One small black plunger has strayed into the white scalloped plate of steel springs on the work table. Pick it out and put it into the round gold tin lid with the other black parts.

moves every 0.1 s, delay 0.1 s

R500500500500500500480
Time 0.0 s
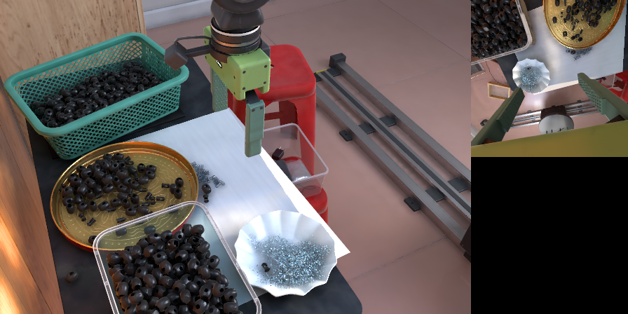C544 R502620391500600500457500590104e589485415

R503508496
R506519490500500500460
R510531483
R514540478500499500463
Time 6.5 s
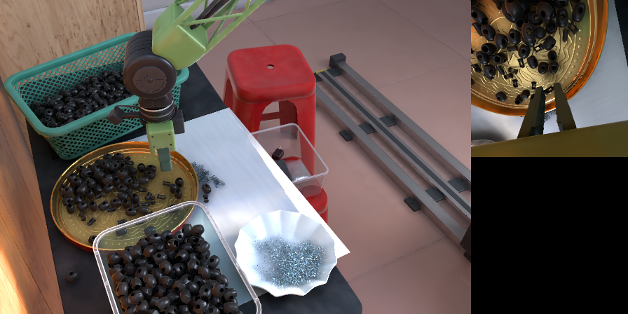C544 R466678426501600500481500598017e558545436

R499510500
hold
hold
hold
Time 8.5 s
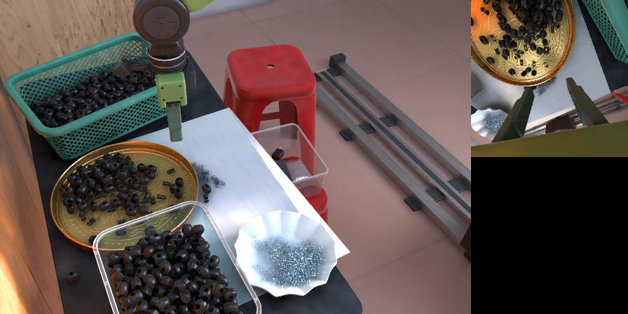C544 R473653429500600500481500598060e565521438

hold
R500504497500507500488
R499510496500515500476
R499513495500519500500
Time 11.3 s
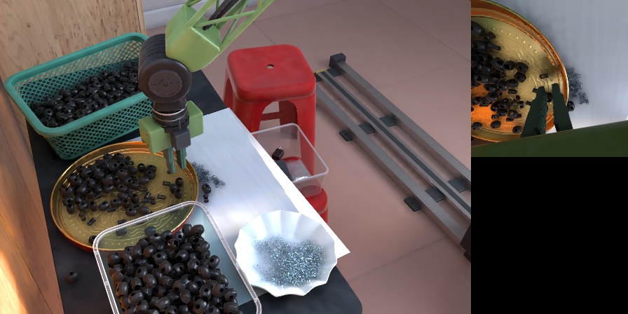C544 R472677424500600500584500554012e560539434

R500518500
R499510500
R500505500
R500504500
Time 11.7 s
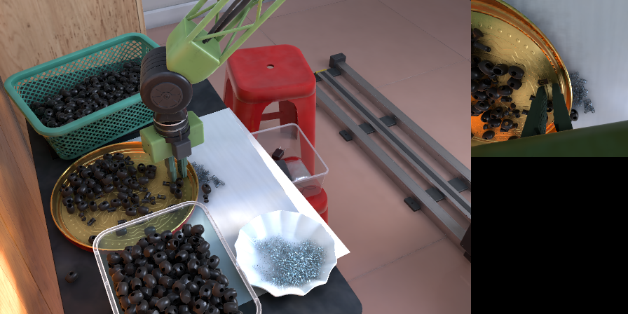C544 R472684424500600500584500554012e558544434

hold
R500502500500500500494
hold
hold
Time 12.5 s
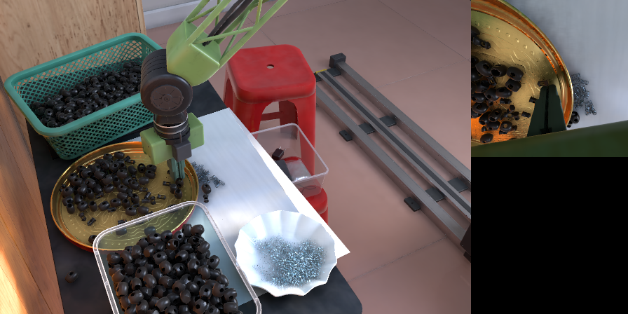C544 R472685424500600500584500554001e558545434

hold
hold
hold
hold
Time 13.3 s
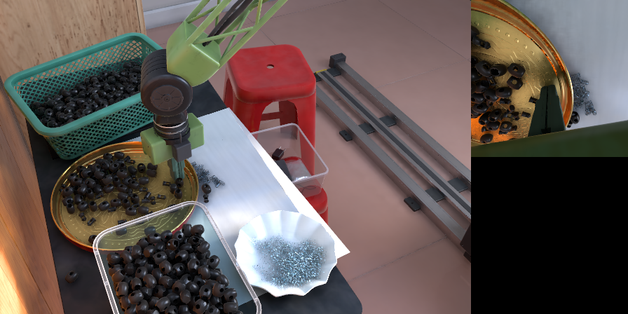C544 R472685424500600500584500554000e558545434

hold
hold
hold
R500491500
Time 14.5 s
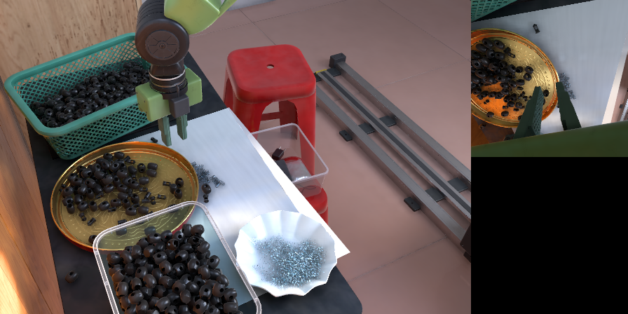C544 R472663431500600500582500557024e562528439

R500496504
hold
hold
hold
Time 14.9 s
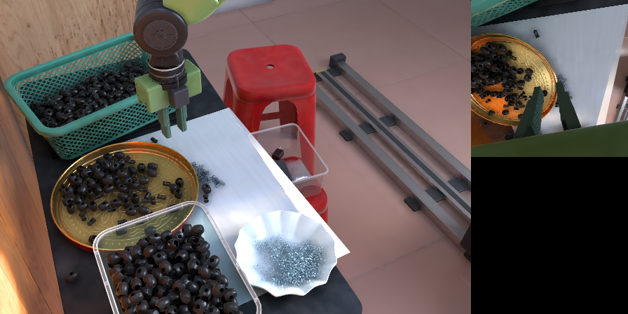C544 R472661433500600500582500558024e563527440

hold
hold
hold
hold
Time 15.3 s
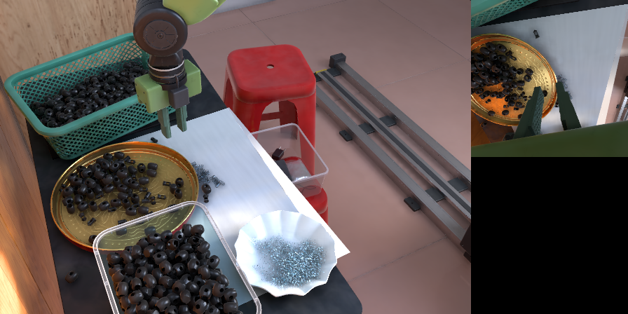C544 R472661433500600500582500558024e563527440

hold
hold
hold
hold
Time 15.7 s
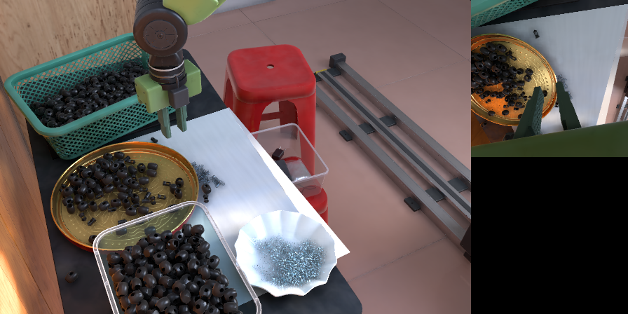C544 R472661433500600500582500558024e563527440

hold
hold
hold
hold
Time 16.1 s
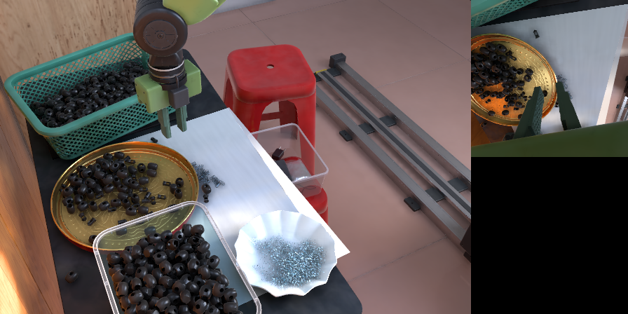C544 R472661433500600500582500558024e563527440

hold
hold
hold
hold
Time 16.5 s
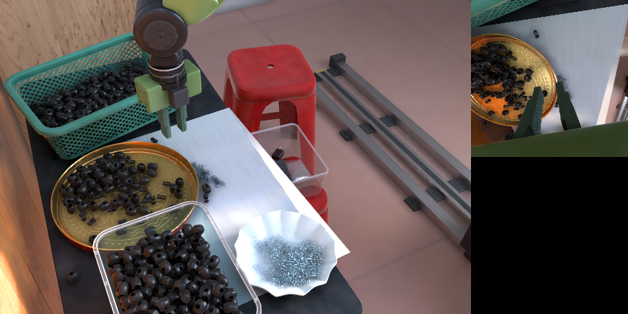C544 R472661433500600500582500558024e563527440

hold
hold
hold
hold
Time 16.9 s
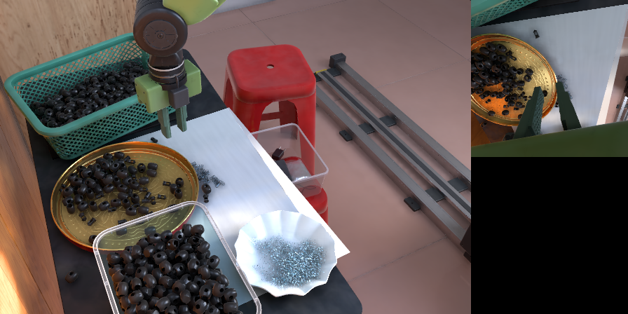C544 R472661433500600500582500558024e563527440

hold
hold
hold
hold
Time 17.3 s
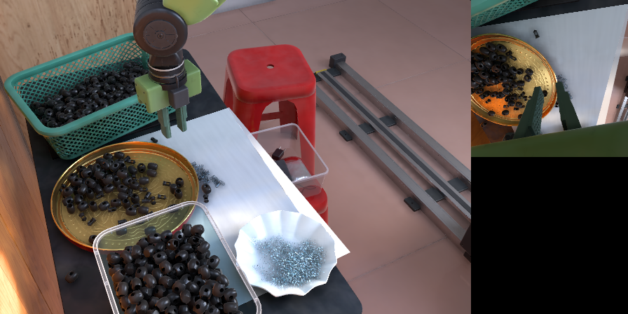C544 R472661433500600500582500558024e563527440

hold
hold
hold
hold
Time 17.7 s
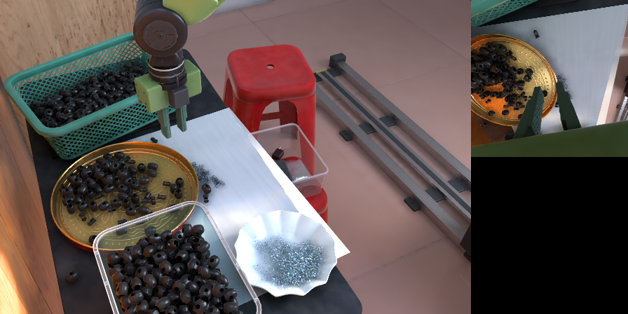C544 R472661433500600500582500558024e563527440

hold
hold
hold
hold
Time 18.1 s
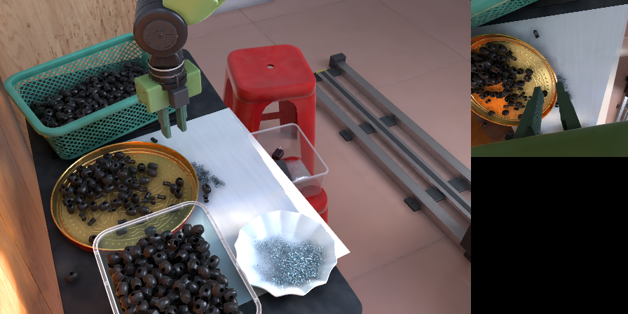C544 R472661433500600500582500558024e563527440

hold
hold
hold
hold
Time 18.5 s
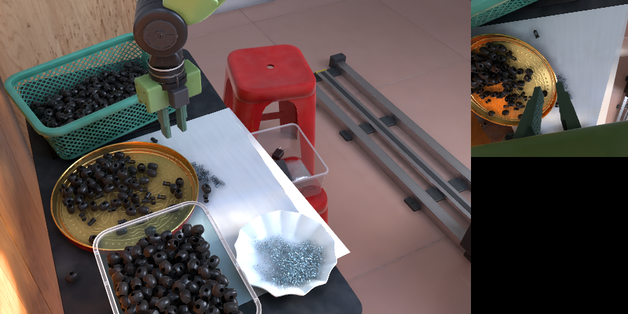C544 R472661433500600500582500558024e563527440

hold
hold
hold
hold
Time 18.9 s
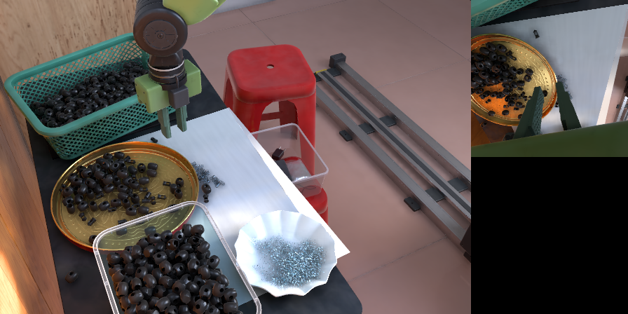C544 R472661433500600500582500558024e563527440

hold
R493504510505499504493
R485509520510499509500
R482512524513499511500
R481512524514499511500
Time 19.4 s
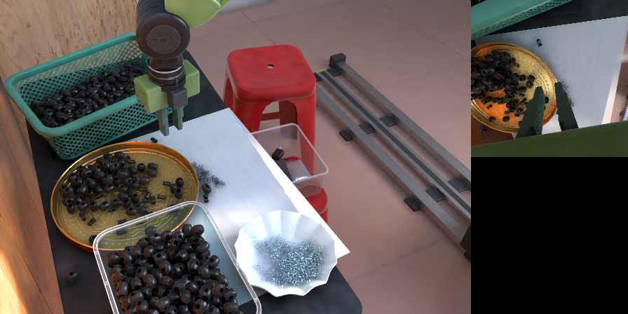C544 R469663437494600507581500558017e562528440

R481513524515499511500
R481514523514499511500
R484515519511499510500
R488516514507500507500
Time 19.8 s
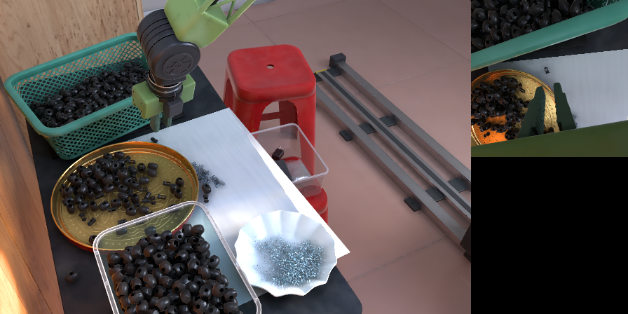C544 R461668448480594527580501559017e561533439

R492514508504500504500
R495509505
R498505502
R500504501
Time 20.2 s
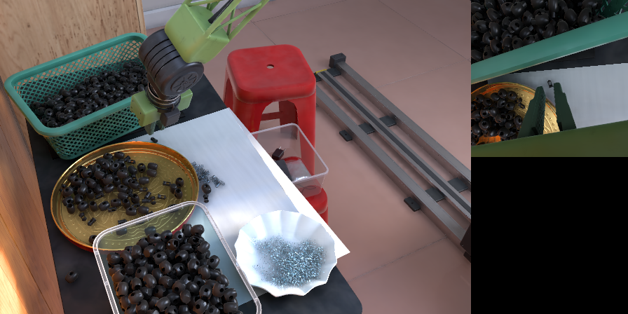C544 R457674452473591533580502560017e559538439

R500502500
hold
hold
hold
R499505502500499500500
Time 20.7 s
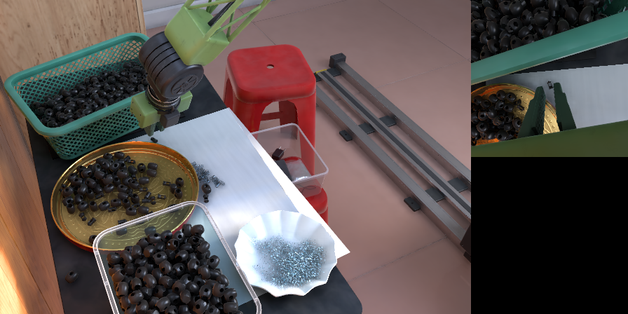C544 R457675452473591533580502560017e559539439

R497510503500498500500
R496513503
R496511503500499500500
R497510504
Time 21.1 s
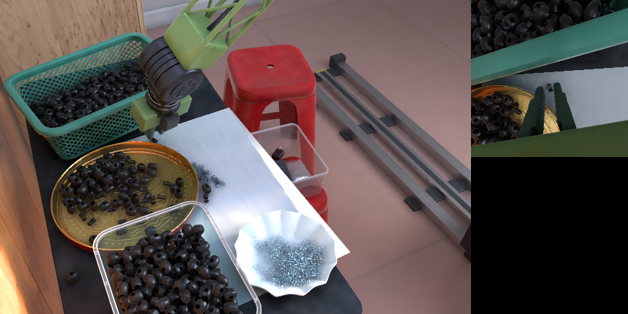C544 R456678453473591532579502561017e558542440

R497511504
R497509503
R498506502
R499502501
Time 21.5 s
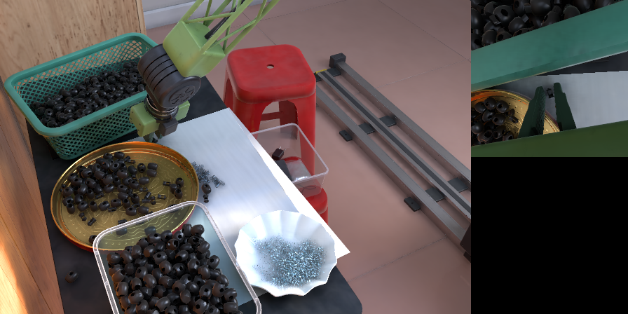C544 R455683455473591532579502562017e557547441

R499502501
R499502501500500500492
hold
hold
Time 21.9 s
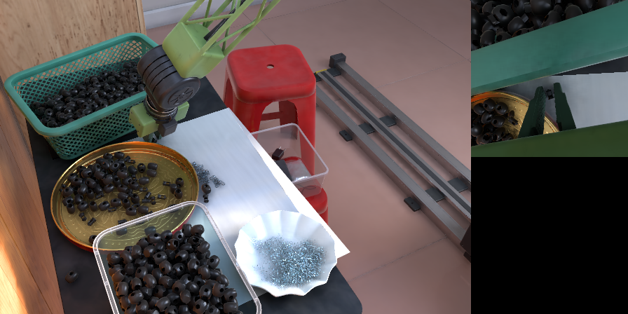C544 R455683455473591532579502562016e557548441

hold
hold
hold
hold
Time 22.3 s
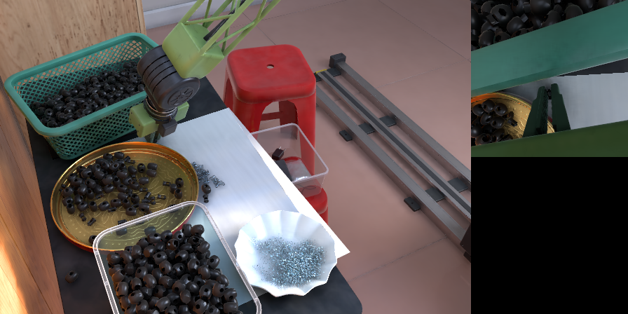C544 R454683455473591532579502562009e557548441

hold
hold
hold
R502496498
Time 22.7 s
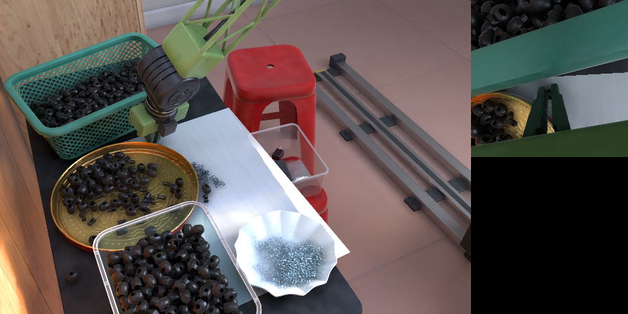C544 R454683455473591532579502562009e557548441

R503490496
R505483494
R506480494
R506482494
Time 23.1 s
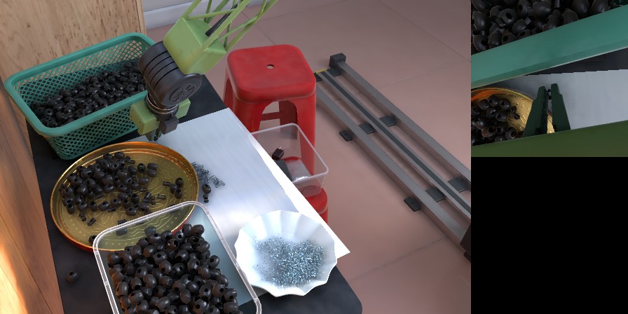C544 R456679454473591532579502562009e558544440

R504486495
R503491496
R502495497
R500498499
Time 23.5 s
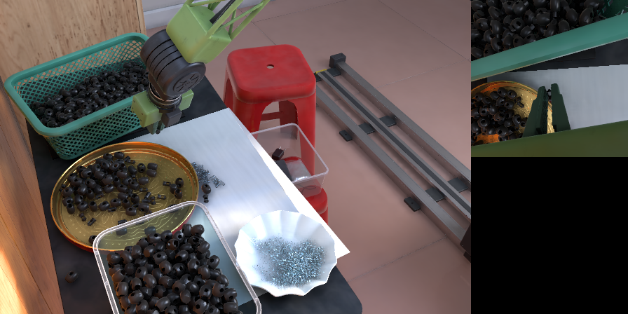C544 R458673451473591532579502562009e560537438

hold
R500500500
hold
hold
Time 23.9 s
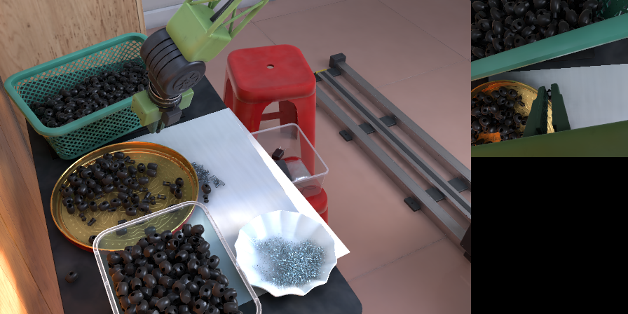C544 R458673451473591532579502562009e560537438

hold
hold
hold
hold
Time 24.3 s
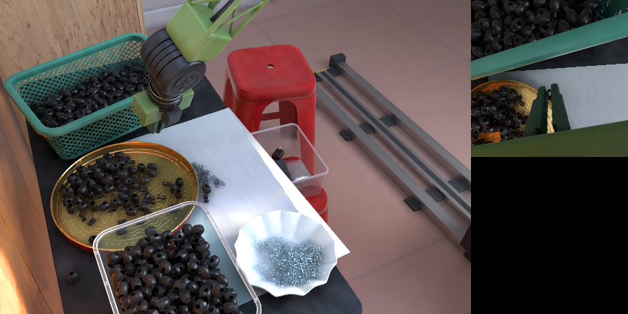C544 R458673451473591532579502562009e560537438

hold
hold
hold
hold
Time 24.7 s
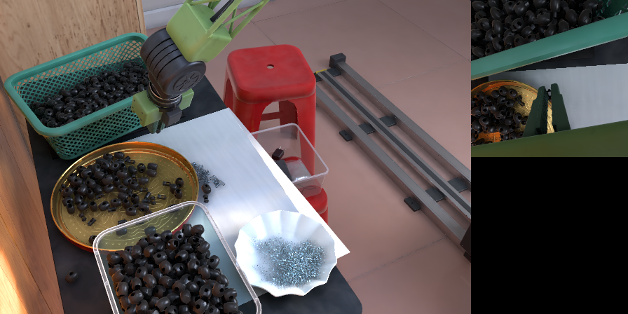C544 R458673451473591532579502562009e560537438

hold
hold
hold
hold
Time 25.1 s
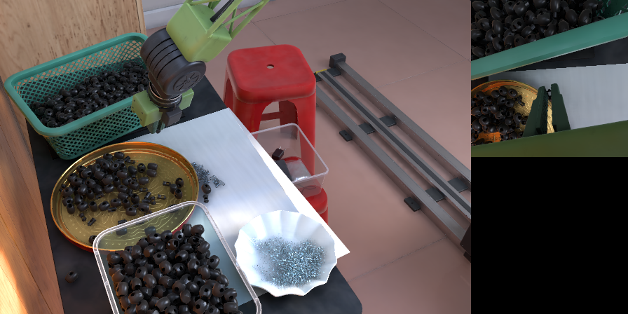C544 R458673451473591532579502562009e560537438

hold
hold
hold
hold
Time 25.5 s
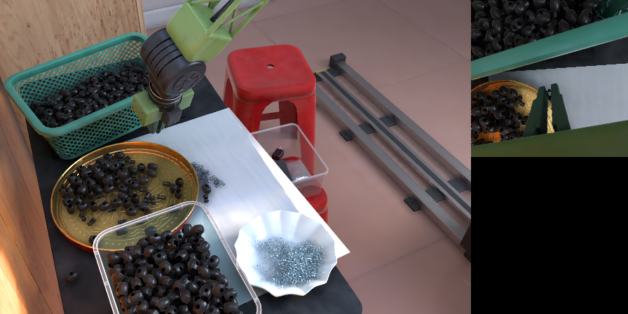C544 R458673451473591532579502562009e560537438

hold
hold
hold
hold
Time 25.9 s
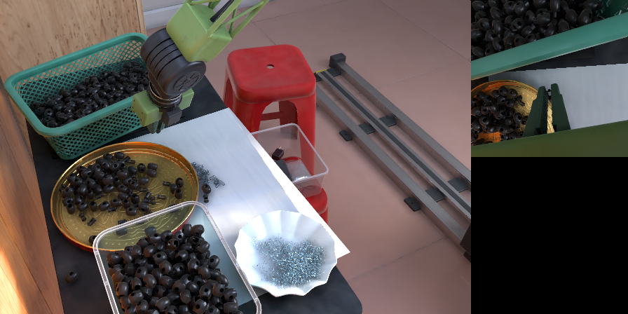C544 R458673451473591532579502562009e560537438

hold
hold
hold
hold
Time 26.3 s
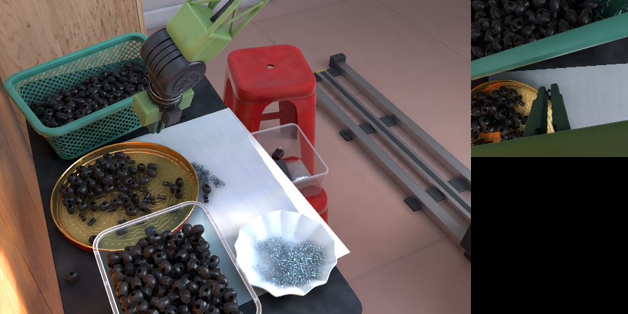C544 R458673451473591532579502562009e560537438

hold
hold
hold
hold
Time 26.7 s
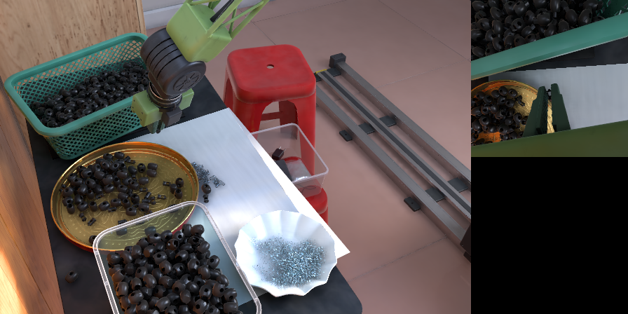C544 R458673451473591532579502562009e560537438

hold
hold
hold
hold
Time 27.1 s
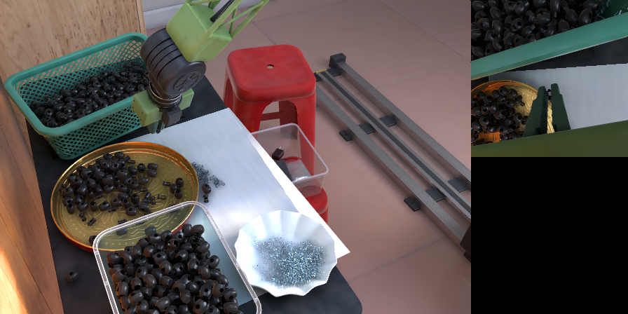C544 R458673451473591532579502562009e560537438

hold
hold
hold
hold
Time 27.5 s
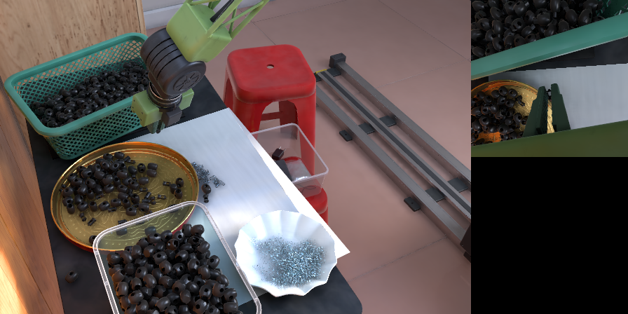C544 R458673451473591532579502562009e560537438

hold
hold
hold
hold
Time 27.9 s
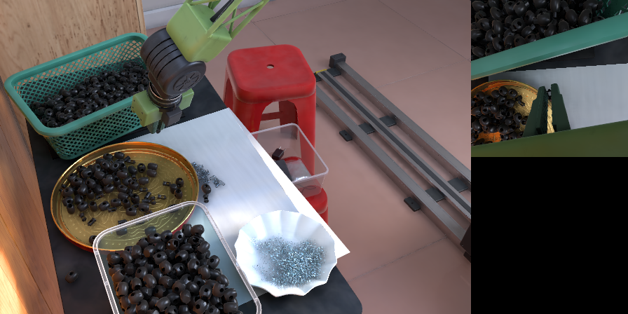C544 R458673451473591532579502562009e560537438

hold
hold
hold
hold
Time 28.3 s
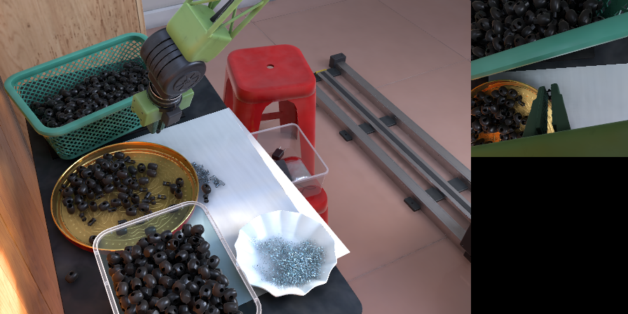C544 R458673451473591532579502562009e560537438

hold
hold
hold
R504498488
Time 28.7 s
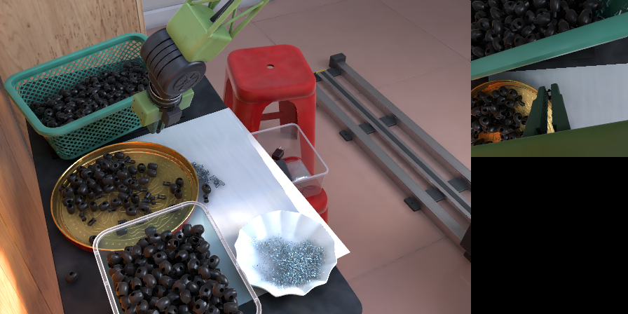C544 R458673451473591532579502562009e560537438

R509496474
R515497460
R518502455
R516514459
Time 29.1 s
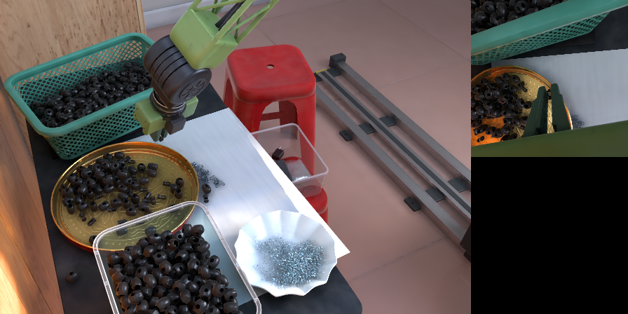C544 R461671441473591532579502562009e561534432

R512525471
R507526486
R502518495
R500510499
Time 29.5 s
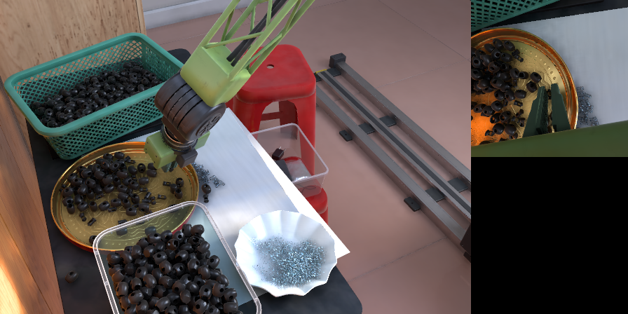C544 R466680428473591532579502562009e562538422

R500508500
hold
hold
hold
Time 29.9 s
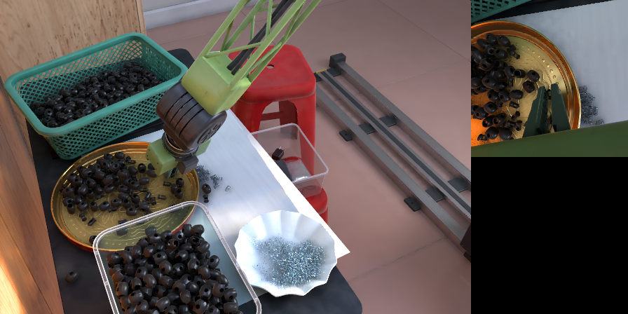C544 R466683428473591532579502562008e561541422

R500501500500500500507
hold
hold
hold
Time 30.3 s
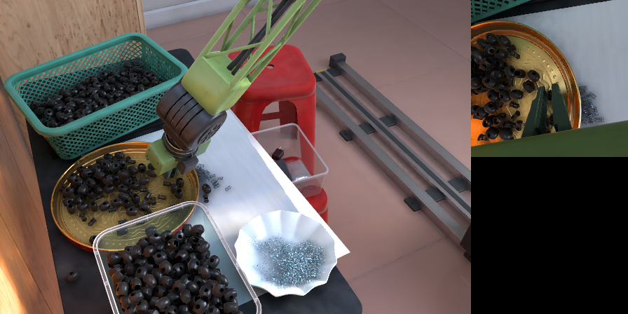C544 R466682428473591532579502562014e561540422

R501500500
R501491499
R501479498500500499525
R502475496496500496500
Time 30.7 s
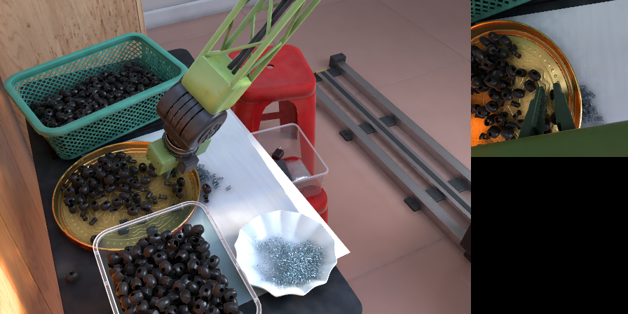C544 R467681428473591532579502562015e561539422

R504480494490500492500
R504481493487500489500
R504479492486500488500
R503480492486500488500
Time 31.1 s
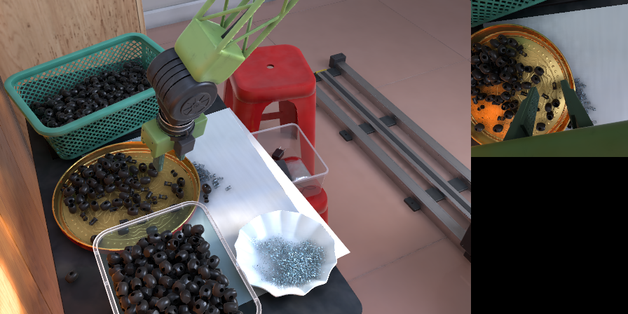C544 R468672425482596522579501561040e563532426

R503481493486500488500
R502485494489500491500
R502490496492500494500
R501495498
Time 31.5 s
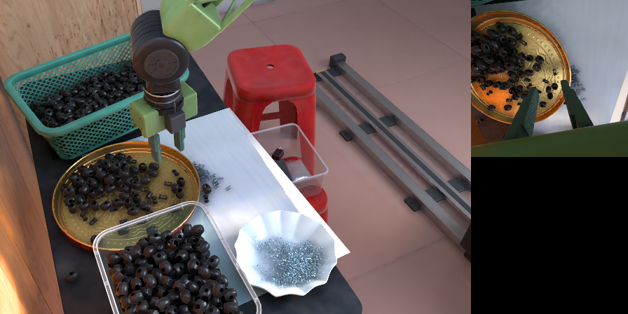C544 R469664422497600504579500561040e562531432

R500498499
hold
hold
hold
